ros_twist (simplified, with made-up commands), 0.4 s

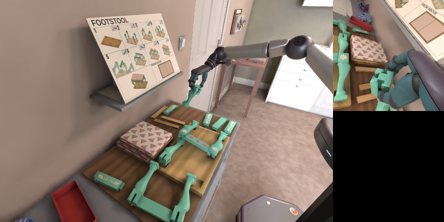R 692 -196 258, 13 28 -95, 66 69 29, 32, tips 16 21 124, 24 67 125, 7 68 125, -10 43 56, -22 42 51. Base. Camera 544 661 659, 30 -78 -55, -93 -36 1

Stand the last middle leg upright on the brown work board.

twist: {linear: {x: 0.042, y: -0.062, z: -0.028}, angular: {x: 0.24, y: -0.10, z: -0.63}}
gripper: {position: 0.017}
thumb: {thumb_x: 0.000, thumb_y: 0.000, thumb_z: 0.000}
index: {index_x: 0.000, index_y: 0.000, index_z: 0.000}
middle: {middle_x: 0.000, middle_y: 0.000, middle_z: 0.000}
ring: {ring_x: 0.000, ring_y: 0.000, ring_z: 0.000}
little: {little_x: 0.000, little_y: 0.000, little_z: 0.000}
cmd_vel: {linear: {x: 0.000, y: 0.000}, angular: {z: 0.000}}
